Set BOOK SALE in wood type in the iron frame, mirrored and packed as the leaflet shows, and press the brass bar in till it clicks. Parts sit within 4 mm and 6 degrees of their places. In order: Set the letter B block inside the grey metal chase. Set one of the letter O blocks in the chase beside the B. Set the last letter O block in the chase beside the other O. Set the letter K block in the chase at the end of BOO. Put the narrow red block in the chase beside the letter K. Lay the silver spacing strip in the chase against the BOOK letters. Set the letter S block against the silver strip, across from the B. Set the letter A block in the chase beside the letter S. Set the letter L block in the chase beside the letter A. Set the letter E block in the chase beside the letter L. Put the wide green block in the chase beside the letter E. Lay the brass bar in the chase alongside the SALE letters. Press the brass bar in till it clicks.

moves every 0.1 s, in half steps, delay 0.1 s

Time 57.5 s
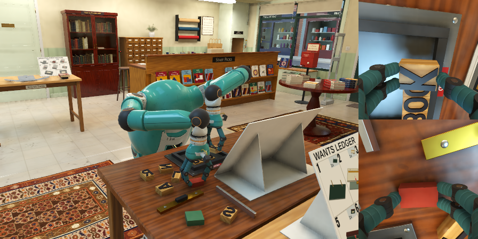C518 R516622470500600500410500456045t500469645i512532647m488532647e450577503 L539613523507599491560488421045t500532645i512469646m488469646e577543588

R500446502 L504530498
R500432506 L500526498
R500442502 L498520498
R500466496 L498514498
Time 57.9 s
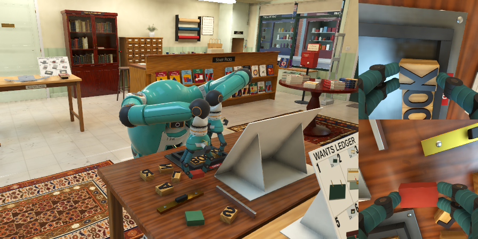C518 R516614471500600500410500456045t500469645i512532647m488532647e451572503 L539618523507600493558491419045t500532645i512469646m488469646e577546587

R502486496 L496508494
L496504494
L496504496
hold
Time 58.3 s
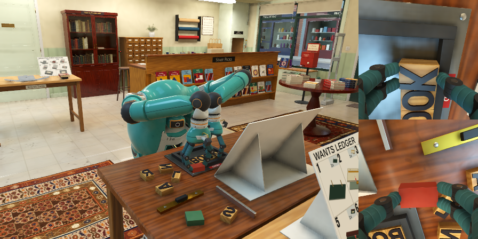C518 R517607471500600500410500456045t500469645i512532647m488532647e453570504 L539620523507600493558490419045t500532645i512469646m488469646e577547586

hold
hold
hold
R498500496
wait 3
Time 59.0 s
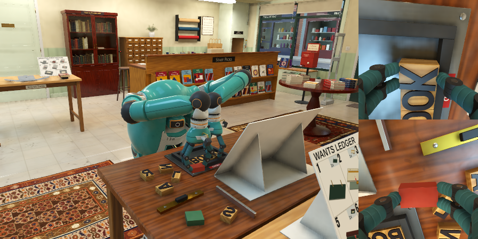C518 R516607470500600499410500456045t500469645i512532647m488532647e452570504 L539621522507599493558490419045t500532645i512469646m488469646e577547586

L500502496t500492499i500507499m500507499
Lt500499500i500501500m500501500
L502500496t500502500i500499500m500499500
L502498498t500503500i500497500m500497500
L500494498t500504500i500497500m500497500
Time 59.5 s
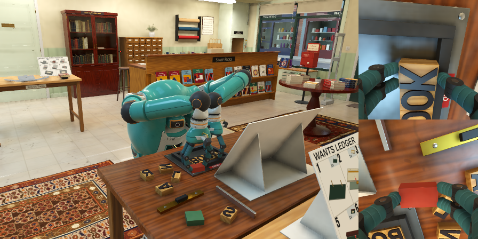C518 R516607470500600499410500456045t500469645i512532647m488532647e452570504 L539620522507600493558490419048t500533645i512468647m488468647e577548586

L500490498t500508500i500492500m500493500
L500484500t500509500i500491500m500491500
L500476502
L502462502t500504500
